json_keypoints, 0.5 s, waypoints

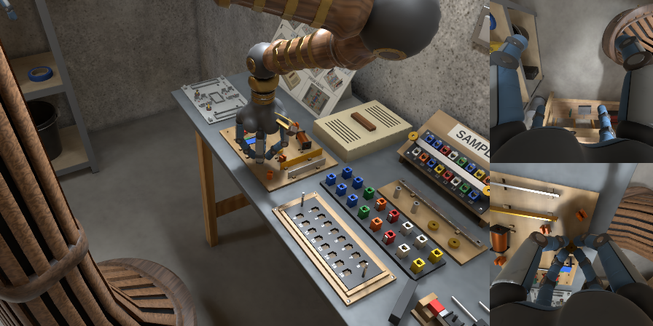R 442 -316 49, 0 0 -100, -47 88 0, 19, tips 0 -20 178, 19 0 179, 0 19 178, -20 0 178. L 293 653 278, 0 0 -100, 39 -92 0, 195, tips 0 110 179, 110 0 179, 0 -110 179, -110 0 179. Base. Camera -300 -779 788, 61 43 -66, 57 -82 0
{"right": {"points": [442.0, -316.0, 168.9, 451.5, -333.0, 48.9, 433.0, -298.3, 49.0], "thumb": [0.0, -19.5, 178.0], "index": [19.0, 0.0, 178.6], "middle": [-0.3, 19.5, 178.3], "ring": [-19.8, -0.1, 178.4]}, "left": {"points": [293.1, 652.6, 397.5, 334.4, 553.6, 277.2, 251.3, 752.3, 277.9], "thumb": [0.0, 109.8, 178.8], "index": [109.8, 0.0, 178.8], "middle": [0.0, -109.8, 178.8], "ring": [-109.8, 0.0, 178.8]}, "base": [0.0, 0.0, 0.000]}

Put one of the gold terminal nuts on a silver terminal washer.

{"right": {"points": [464.5, -266.3, 204.8, 472.5, -275.2, 84.8, 456.8, -256.5, 84.8], "thumb": [0.0, -14.3, 175.4], "index": [10.1, -0.1, 173.9], "middle": [-0.7, 12.2, 174.2], "ring": [-11.9, -0.3, 174.6]}, "left": {"points": [292.9, 652.2, 397.9, 334.1, 553.1, 277.5, 251.0, 751.8, 278.3]}}
